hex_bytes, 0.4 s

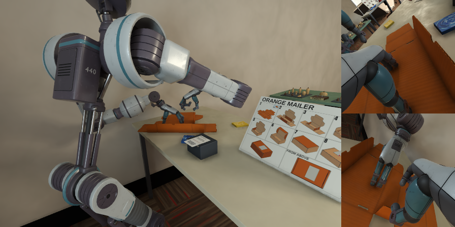R 111 373 1277, -6 100 3, -97 -6 25, 34, tips 23 20 139, 23 96 141, 8 54 93. L -23 462 1223, 2 100 1, -100 2 4, 114, tips 21 13 152, 30 -123 155, 6 -121 152. Base. Camera 481, -3 29 96, 100 9 0

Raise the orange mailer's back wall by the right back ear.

81266C7658B481D7B2B5D800800800800800800800800800800800800800800800124800800800800800800800800800800800800
